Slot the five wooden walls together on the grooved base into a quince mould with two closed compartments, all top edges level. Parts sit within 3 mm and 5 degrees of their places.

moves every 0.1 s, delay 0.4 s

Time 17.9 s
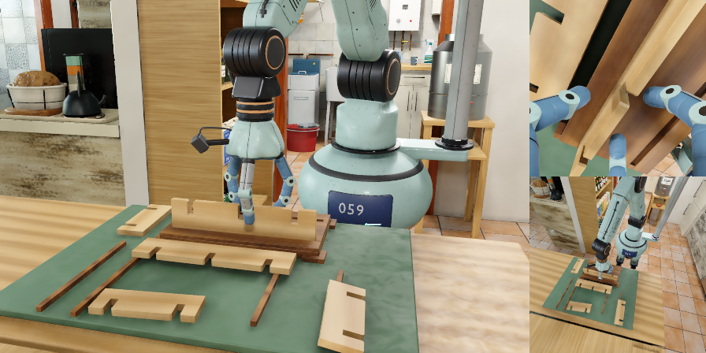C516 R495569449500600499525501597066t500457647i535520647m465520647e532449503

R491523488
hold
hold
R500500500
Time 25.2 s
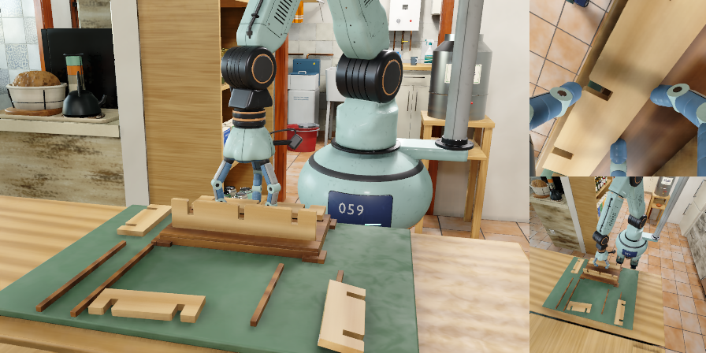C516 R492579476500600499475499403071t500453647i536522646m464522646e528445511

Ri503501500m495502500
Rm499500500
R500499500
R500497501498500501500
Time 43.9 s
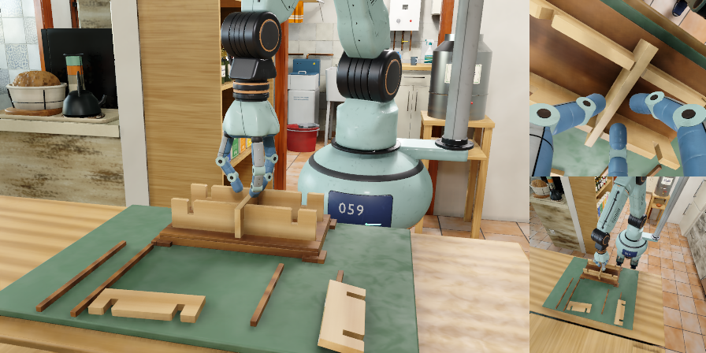C516 R492564461499600500596501474029t500477647i520511647m481511647e534443511

R481500461499546500500
R481502461499546501500
R480504461499546501500i502501500
R480505462499545500500
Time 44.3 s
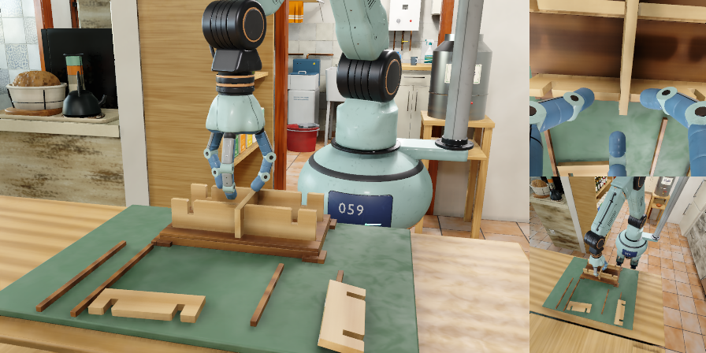C516 R486561448500600500569501428059t500462647i532518647m468518647e529448504

R481506463499545500500
R481509461499546500500
R481511462499545501500
R481515462499545501500
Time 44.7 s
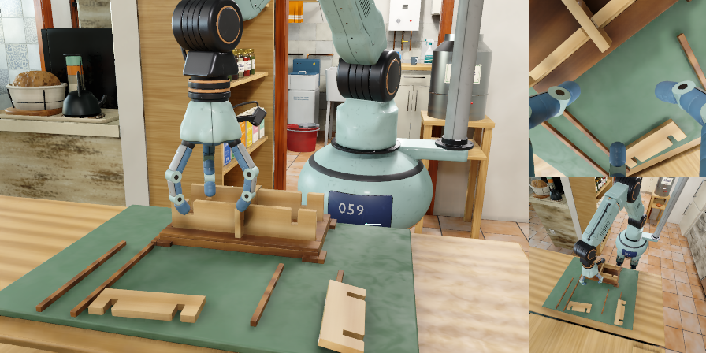C516 R477561431499600501507501400080t500452647i541524647m458524647e523459493

R482519464499543500500
R485521470499536500500
R489520478499527501500
R494512489499515501500
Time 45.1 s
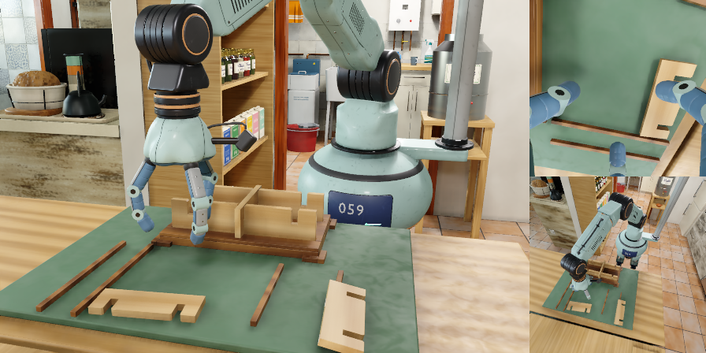C516 R469565414500600501442500419080t500452647i542524647m458524647e516476482

R498504496
hold
R499500500500500500500
hold
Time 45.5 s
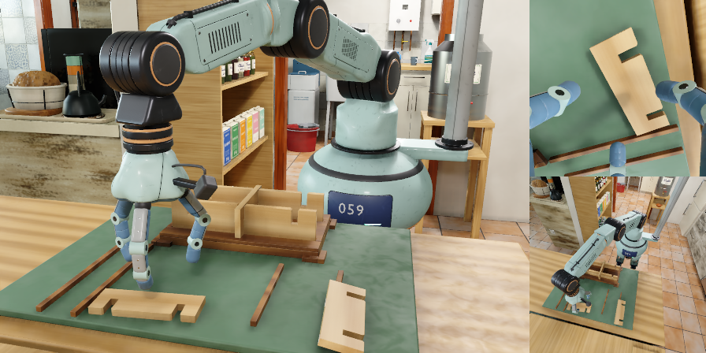C516 R462573401500600500408500461081t500452647i542524647m458524647e510502473

hold
R501508500
R502516499
R501518499
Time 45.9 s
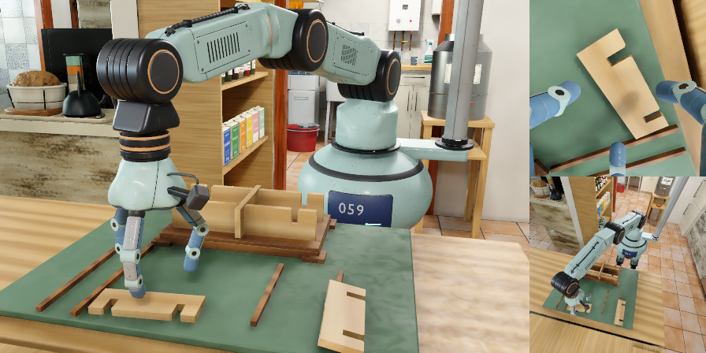C516 R462574400500600500406500465081t500452647i542524647m458524647e510505472

R500515500
R500512500
R500509500
R500505500
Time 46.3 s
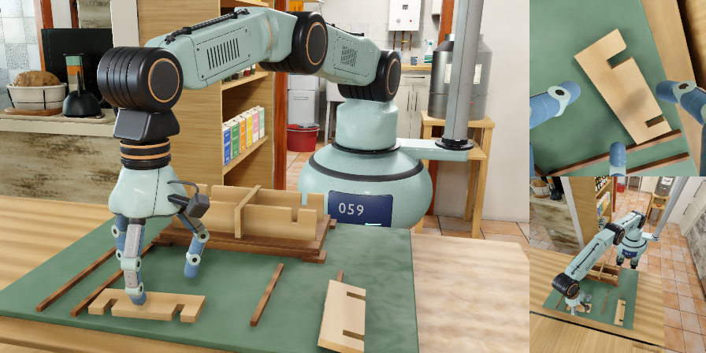C516 R462578400500600500406500465081t500452647i542524647m458524647e510506472

R500502500
hold
Rt500506500i495497500m505497500
R500501500500500499500t500512500i490494500m510494500
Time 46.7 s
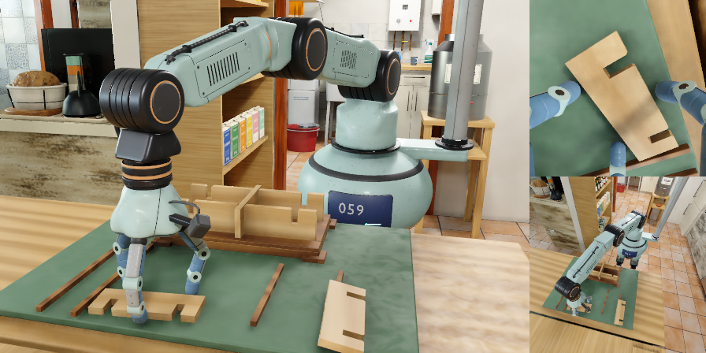C516 R462583400500600500406500465081t500452647i542524647m458524647e510508472

Ri490494500m510494500
Rt500503499i496498499m505497499
Rt500501499i496498499m505498499
hold
R501500500t500504499i494496499m506498499
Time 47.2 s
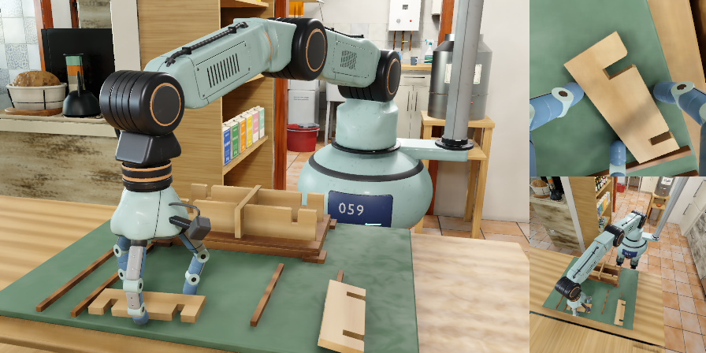C516 R462583400500600500406500465072t500458647i538522647m461522647e510508472

R501498500
R500495500
R500491500m504500500
R500488500i494495499m504501500
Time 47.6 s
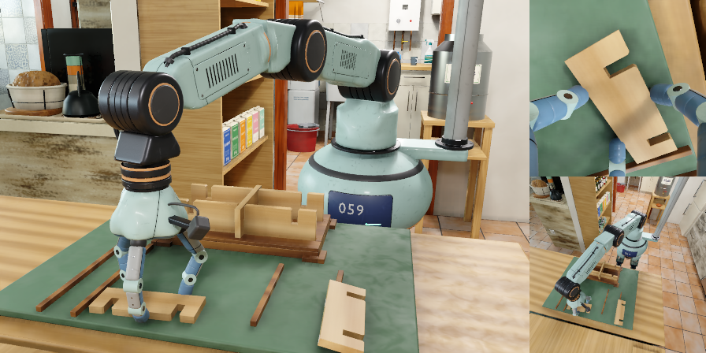C516 R462583400500600500406500465066t500461646i537522647m463520646e510508472

R500485500
R500483500
R500483500
R500485500
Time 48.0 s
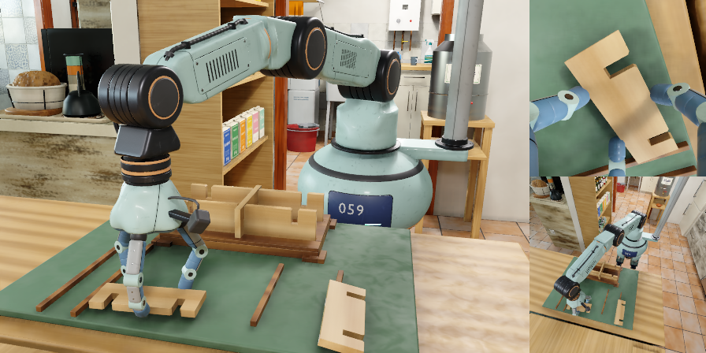C516 R462581400500600500406500465064t500462646i537521647m465519646e510507472

R500492500
hold
hold
hold
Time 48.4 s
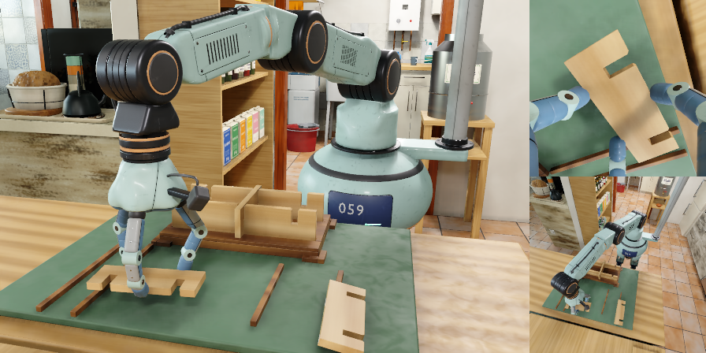C516 R462574400500600500406500465064t500462646i537521647m466519646e510505472

R501486512499509497500
R503473526499520493500
R506467542500530488500
R508473553502537485500
